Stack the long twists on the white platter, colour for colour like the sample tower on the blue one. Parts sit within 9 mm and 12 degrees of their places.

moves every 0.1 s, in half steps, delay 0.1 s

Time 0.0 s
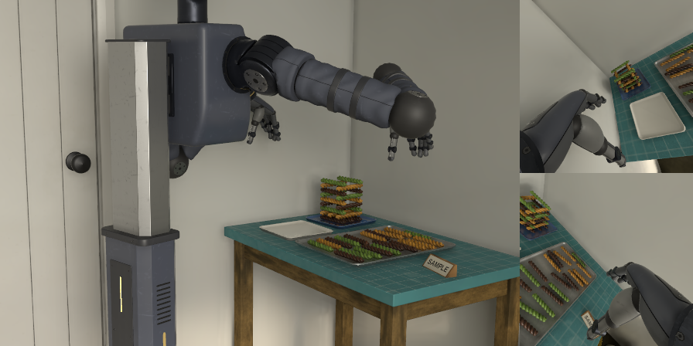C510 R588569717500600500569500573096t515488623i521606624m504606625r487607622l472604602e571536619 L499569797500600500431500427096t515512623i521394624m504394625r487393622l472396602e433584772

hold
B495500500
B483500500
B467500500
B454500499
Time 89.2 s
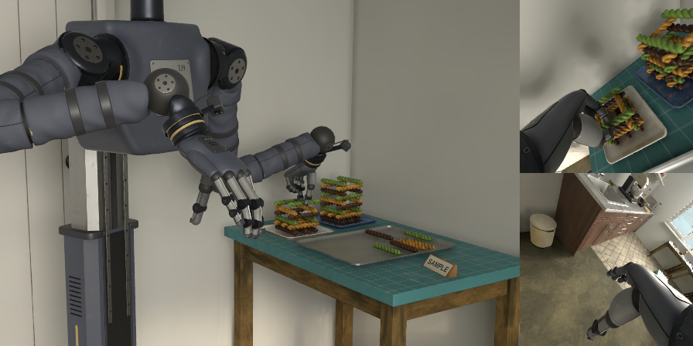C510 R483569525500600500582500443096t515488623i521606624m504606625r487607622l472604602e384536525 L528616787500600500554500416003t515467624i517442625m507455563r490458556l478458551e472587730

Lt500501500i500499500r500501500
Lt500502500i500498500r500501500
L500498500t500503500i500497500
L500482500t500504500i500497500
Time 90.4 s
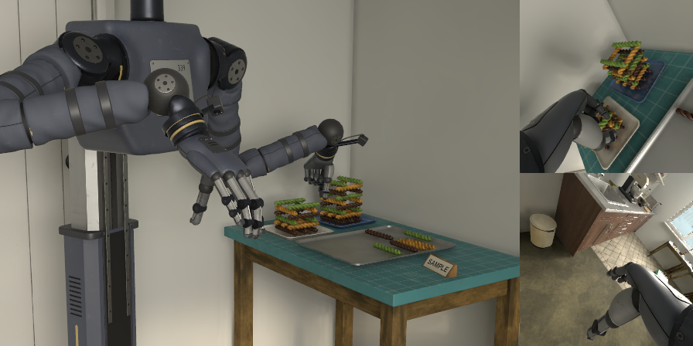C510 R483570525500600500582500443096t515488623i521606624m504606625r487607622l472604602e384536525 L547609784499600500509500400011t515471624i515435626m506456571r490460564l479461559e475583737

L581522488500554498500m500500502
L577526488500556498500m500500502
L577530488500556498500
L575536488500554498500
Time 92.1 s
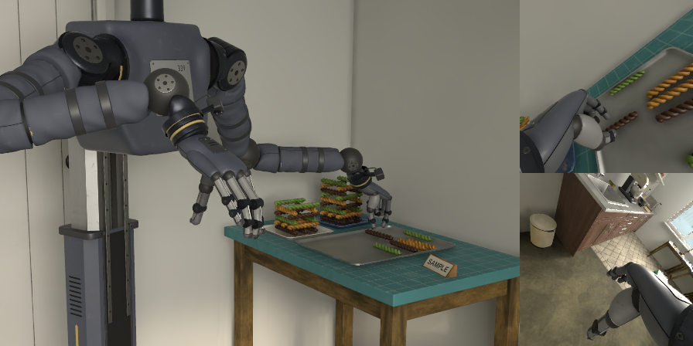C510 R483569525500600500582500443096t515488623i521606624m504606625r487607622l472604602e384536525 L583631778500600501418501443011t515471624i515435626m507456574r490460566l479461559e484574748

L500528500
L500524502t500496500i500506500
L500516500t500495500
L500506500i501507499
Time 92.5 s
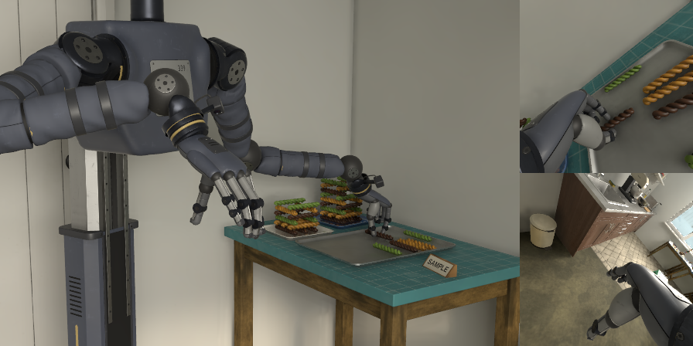C510 R483569525500600500582500443096t515488623i521606624m504606625r487607622l472604602e384536525 L583636778500600500417500444006t515468624i515439626m507456574r490460566l479461559e485575746

Lt500496500i501507499
L498500500t500498499i501504499
L500486500t500493498i501508498m500500498r500500499l500500499e495492511
L496468500t501489496i502511496m500500497r500500497l501500497
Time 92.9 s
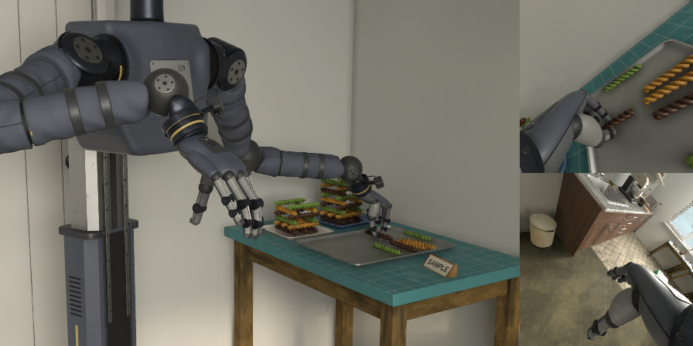C510 R483570525500600500582500443096t515488623i521606624m504606625r487607622l472604602e384536525 L583635778500600500417500444004t515468624i516441626m507456574r490460565l479461559e485574747

L477450508t501488496i502511496m500500497
L452442519i502512496m500500497r500500497
L429438529500502500500m500500497r500500497l501500498
L413436535m500500497l500500498
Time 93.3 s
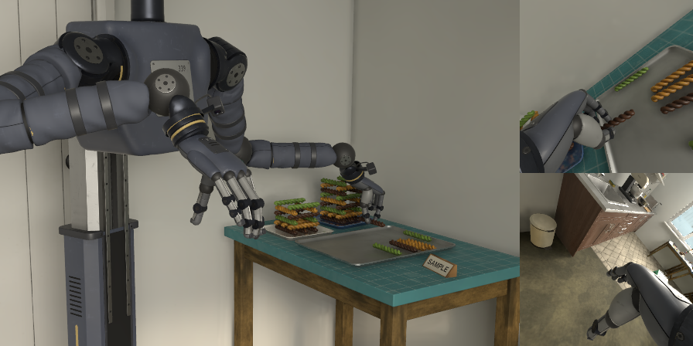C510 R483570524500600500582500443096t515488623i521606624m504606625r487607622l472604602e384536525 L574623781500600500417500444003t515467624i516442626m507456570r490460562l479461556e474571752

L408438540m500500497r500500497l500500498
L406442540500502500500m500500497l500500498
L402448540t502489497m500500497r500499497l500499498
L400454540500502502500
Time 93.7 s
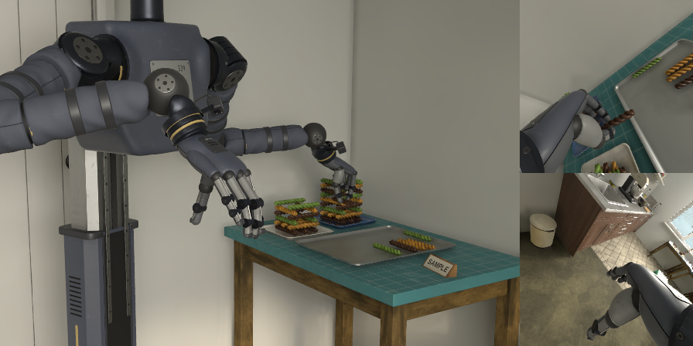C510 R483570525500600500582500443096t515488623i521606624m504606625r487607622l472604602e384536525 L553610790501600500416501445003t515467624i516442626m507456566r491460559l479460553e455565756

L404462540m500500497l500499498e427478489
L411474537498502500500r499499499e441498476
L431496529e461514470
L452512519e479522470
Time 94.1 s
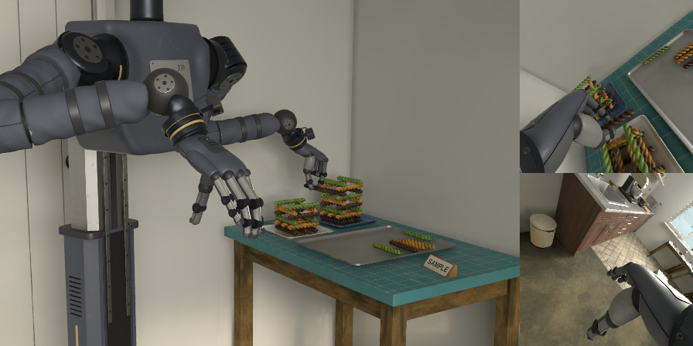C510 R483570525500600500582500443096t515488623i521606624m504606625r487607622l472604602e384536525 L534605798500600500416500446003t515467624i516442626m507456563r490459557l478459551e442564752

L475512511m500499499r500499499l500499499e492516481
Le499506494
hold
hold
hold
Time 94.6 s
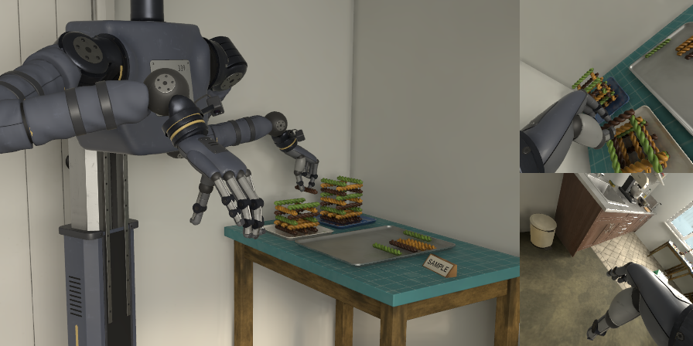C510 R483569525500600500582500443096t515488623i521606624m504606625r487607622l472604602e384536525 L531606799500600500416500446004t515467624i516442626m507455563r490458556l478458551e441566749

hold
L502500498
hold
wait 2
L500516500
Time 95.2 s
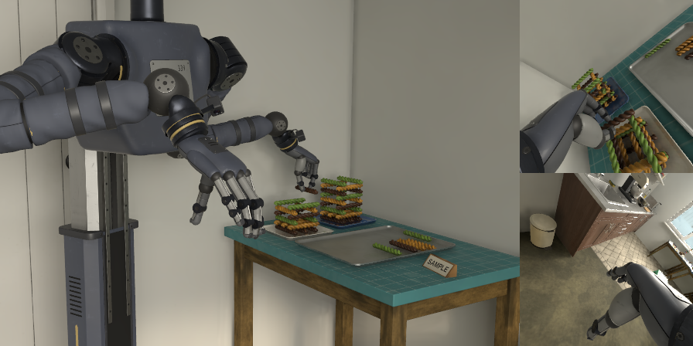C510 R483570525500600500582500443096t515488623i521606624m504606625r487607622l472604602e384536525 L531606799500600500416500446004t515467624i516442626m507455563r490458556l478458551e441566749

L500532502502502500500
L500532502
L500522500500500500500t502491498i501509497r500499500
L500512500t500497499i500503499r500499500
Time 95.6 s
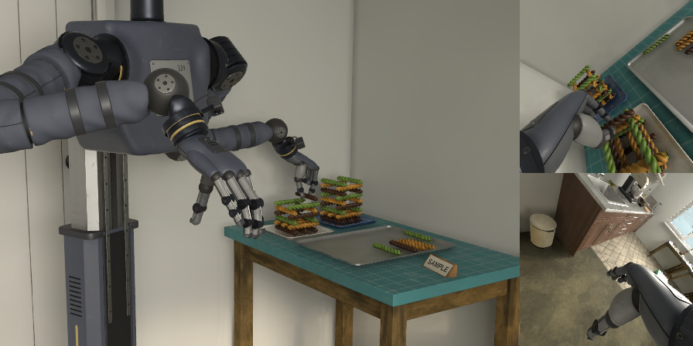C510 R483569525500600500582500443096t515488623i521606624m504606625r487607622l472604602e384536525 L531612799500600500415500447004t516467624i516442626m507455563r490458556l478458551e441568748

L498506500t500501500i500499500r500501500
Lt500502500i500498500r500501500
L500498500t500503500i500497500
L500482500t500504500i500496500
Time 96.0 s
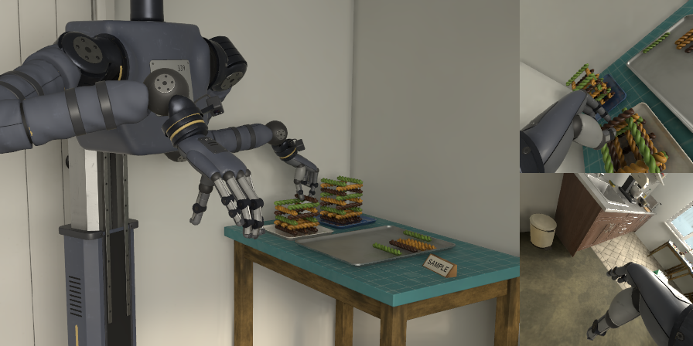C510 R483570524500600500582500443096t515488623i521606624m504606625r487607622l472604602e384536525 L531613799500600500415500447008t516470624i516440626m507455563r490458556l478458550e441568747

L504464498t500502500m500500501l500500501
L520458482t499500500i499496500m500500502r500502503l500501503
L543462464t500499500i499498500m500501507r500501506l501503504
L567482445500502500500m500501504r500501505l500501504
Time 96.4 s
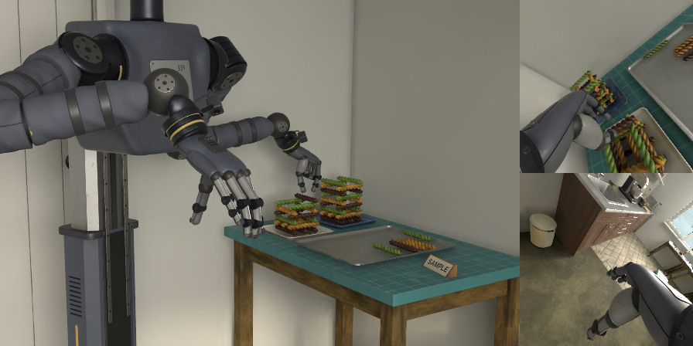C510 R483569525500600500582500443096t515488623i521606624m504606625r487607622l472604602e384536525 L536605795500600500415500447011t515471624i515435626m507455565r490460559l478460553e443567749

L584504431m499501507l500501502
L591520426500502500500r500500502l500500502
L589528427500502500500m500500505r500500502
L587532427500502500500r500500502l501500502
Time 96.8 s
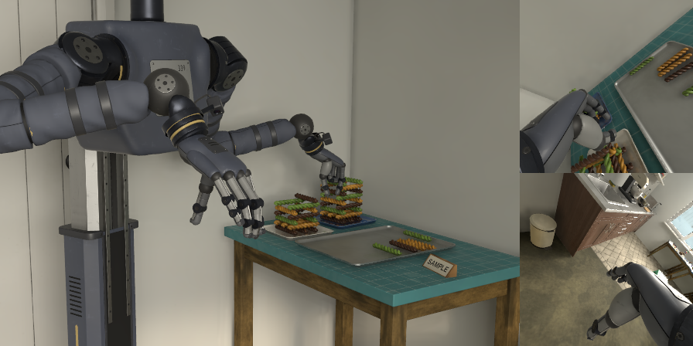C510 R483570525500600500582500443096t515488623i521606624m504606625r487607622l472604602e384536525 L554608780500600500415500448010t515471624i515435626m506457572r490460563l478461556e456573749

L585536427500502500500m500500502r500500502
L585540429500502500500r500500502l500500502
L585540429500502500500r500500502l500500502
L585542429500502500500
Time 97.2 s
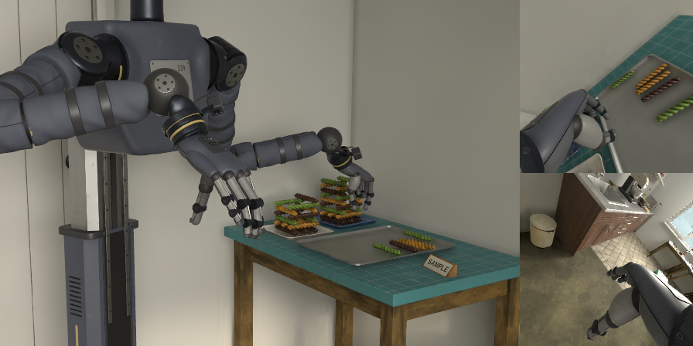C510 R483569525500600500582500443096t515488623i521606624m504606625r487607622l472604602e384536525 L573616764500600500414500449010t515471624i515435626m506457574r490460565l478461558e472579744

L584544431
L578542436500504498500
L570540441
L553534452
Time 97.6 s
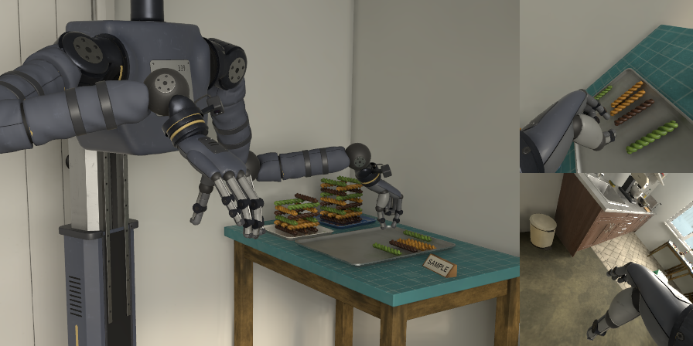C510 R483570525500600500582500443096t515488623i521606624m504606625r487607622l472604602e384536525 L590626750500600500413500451010t515471624i515435626m506457574r490460566l478461559e488582736

L539526466
L520514484
L506504495500502500500
hold
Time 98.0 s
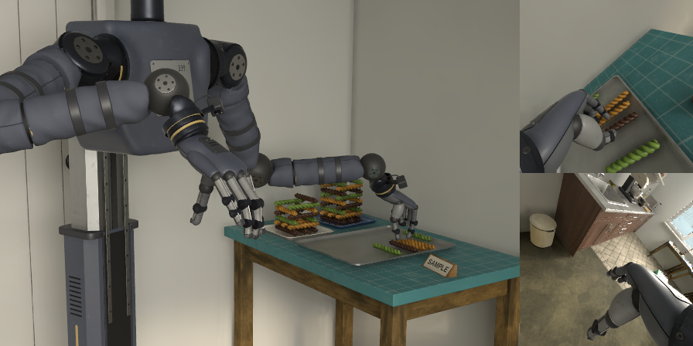C510 R483570524500600500582500443096t515488623i521606624m504606625r487607622l472604602e384536525 L595629745500600500413500452010t515471624i515435626m506457574r490460566l478461559e493583732

hold
hold
hold
L498514500
L498528498
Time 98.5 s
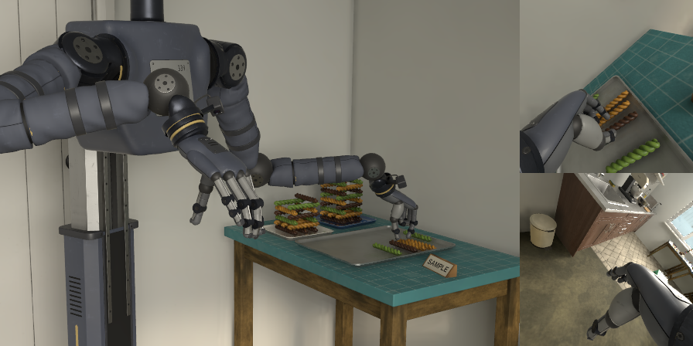C510 R483570525500600500582500443096t515488623i521606624m504606625r487607622l472604602e384536525 L595630745500600500412500452010t515471624i515435626m506457574r490460566l478461559e492583732

L498530498
L500524500t500496500i501506499
L500516500
L500506500t499496500i500506500
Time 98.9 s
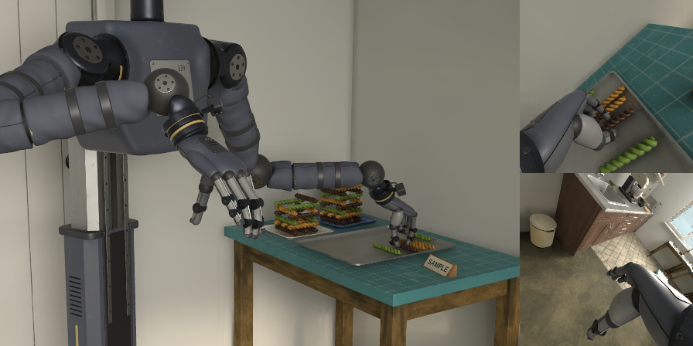C510 R483570525500600500582500443096t515488623i521606624m504606625r487607622l472604602e384536525 L595636745500600500412500452007t515469624i516438625m506457574r490460566l478461559e493584731

Lt500496500i500504500
L498500500t500498499i500502499
L498486500t501493498i501506498m500500498r500500498l501500499
L496468502t501489496i501510496m500500497r500500497l501500497
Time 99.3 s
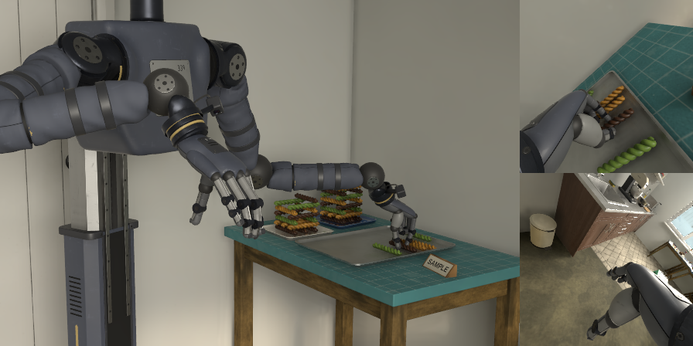C510 R483570524500600500582500443096t515488623i521606624m504606625r487607622l472604602e384536525 L594635745500600500412500452004t515468624i516440625m506456574r490460566l478461559e492584731

L481450512t501490497m500500497
L460444522t501489497i502510497m500500497r500500497l501500497
L435442535m500500497r500500497e440488540
L418444544498498500500m500500497l500500498
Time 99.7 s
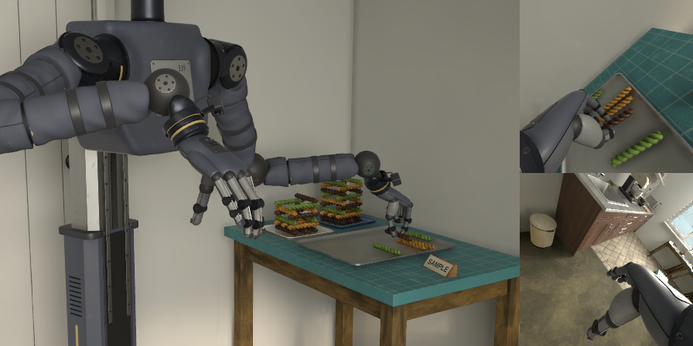C510 R483570524500600500582500443096t515488623i521606624m504606625r487607622l472604602e384536525 L589625748500600500412500452003t515466624i516441625m506456570r490460562l479461556e484582737

L412448549m500500497r500500497l500500498
L411454551500498500500
L409458551500498500500t501490497i501511496m500500497r500499497l500499498
L407460552500498502500
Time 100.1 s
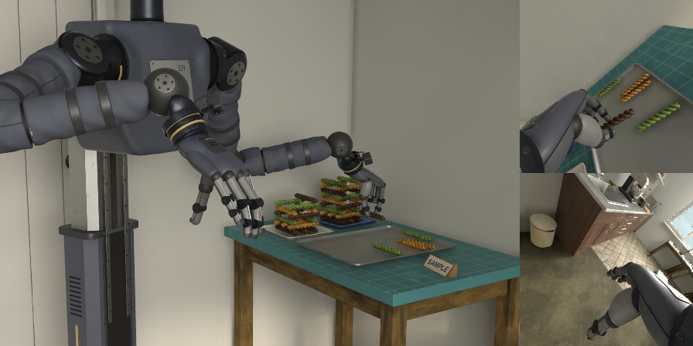C510 R483569525500600500582500443096t515488623i521606624m504606625r487607622l472604602e384536525 L569614759501600500413501450003t515466624i516441625m506456567r491460559l479461553e466579743

L407464552500498502500m500500497
L405466552r499499499l500499499
L405470554500498500500
L405474554500496500500m500499498r499499499l500499499
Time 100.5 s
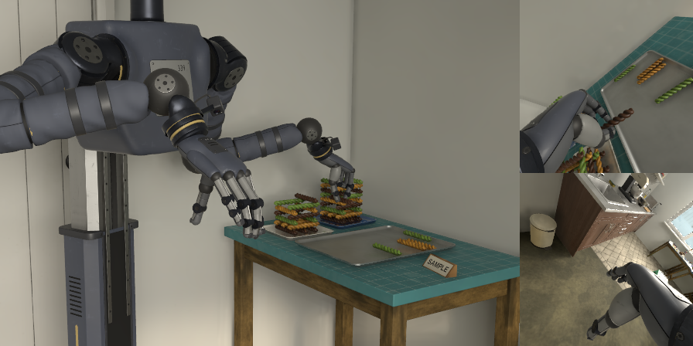C510 R483569525500600500582500443096t515488623i521606624m504606625r487607622l472604602e384536525 L549606771500600500414500449003t515466624i516441625m506456564r490459557l479459552e448573745

L403480554
L403484554
L409494551500498500500r500499499
L418508546
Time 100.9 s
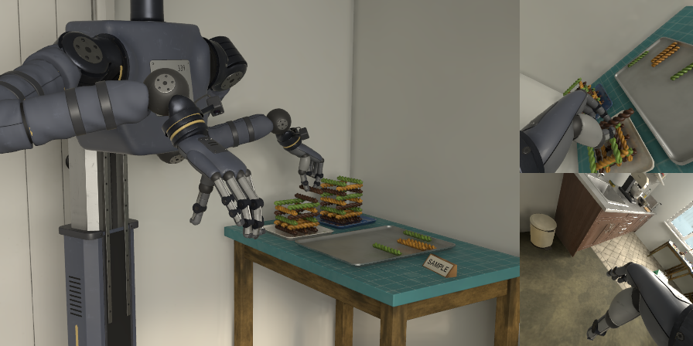C510 R483570525500600500582500443096t515488623i521606624m504606625r487607622l472604602e384536525 L528602783500600500415501448003t515466624i516441625m507455562r490458556l478458551e431566742

L437520534
L458526522500498502500
L481518512
L496508502
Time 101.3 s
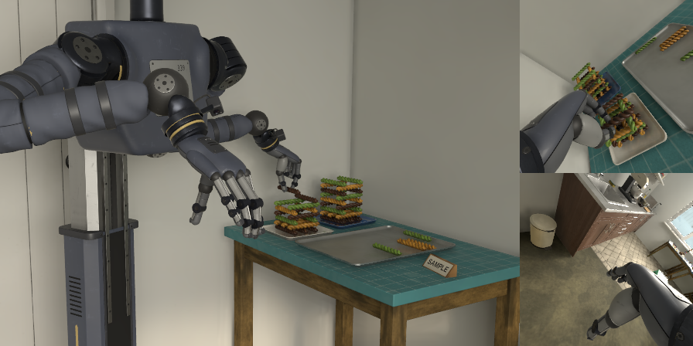C510 R483569525500600500582500443096t515488623i521606624m504606625r487607622l472604602e384536525 L516606790500600500415500447003t515466624i516441625m507455562r490457556l478458551e425564739

hold
hold
L500516500
L500532500
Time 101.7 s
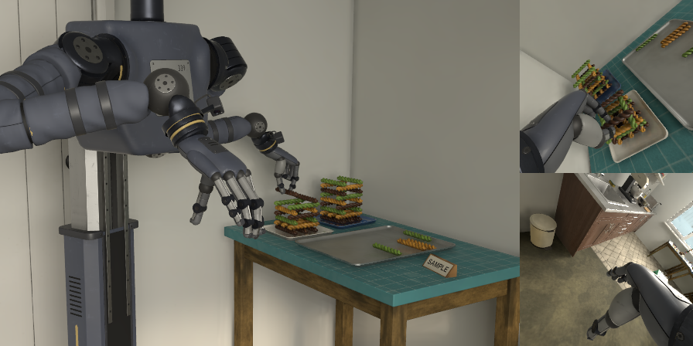C510 R483570525500600500582500443096t515488623i521606624m504606625r487607622l472604602e384536525 L516607790500600500415500447003t515466624i516441625m507455562r490457556l478458551e426564739

L500532500
L500522500t501492498i502508497
L500512500t500497499i500503499
L500506500t500501500i500499500
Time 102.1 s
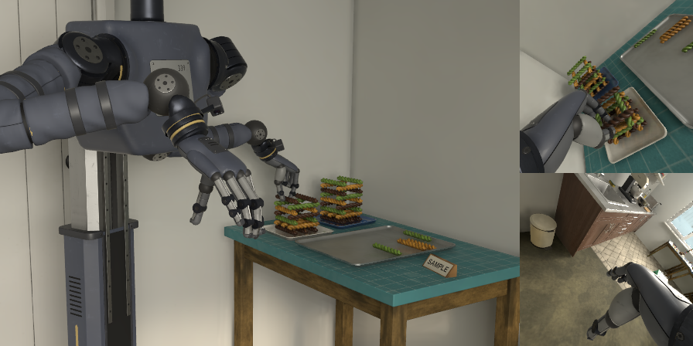C510 R483570525500600500582500443096t515488623i521606624m504606625r487607622l472604602e384536525 L516613790500600500415500447004t515466624i516441625m507455562r490457556l478458551e426566737

Lt500502500i499498500
L500498500t500503500i499497500
L500482500
L504464500i500498500m500500501r500500501l500500501
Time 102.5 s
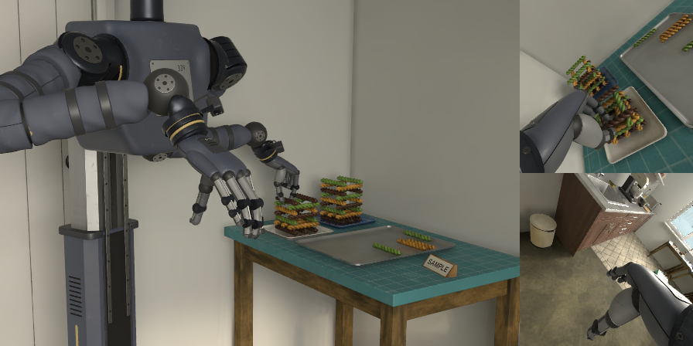C510 R483570525500600500582500443096t515488623i521606624m504606625r487607622l472604602e384536525 L516612790500600500415500447008t515469624i515438625m507455562r490457556l478458551e426566738

L523458490t500501500i500498500m500501505r500500503l500500503
L548464477m500503506r500501503l500501503
L577484464t500501500m500500505r500502506l501502505
L596504454m500500503r500501504l500501503
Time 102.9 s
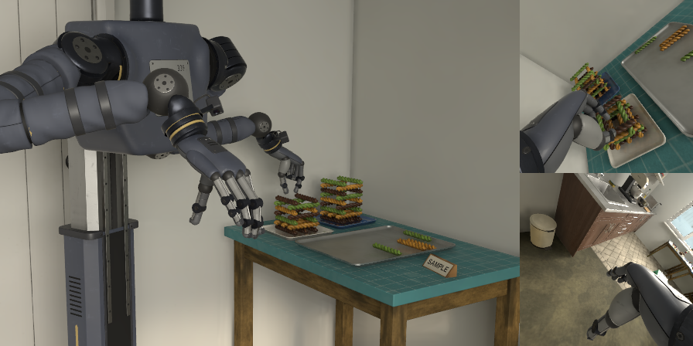C510 R483569524500600500582500443096t515488623i521606624m504606625r487607622l472604602e384536525 L523604786500600501416500447009t515470624i515436625m507457567r490458559l478459554e432567742

L602518452498502500500m500500502r500500504
L602524454m500500502r500500502l500500502
L600528454m500500502r500500502
L600530452m500500502r500500502
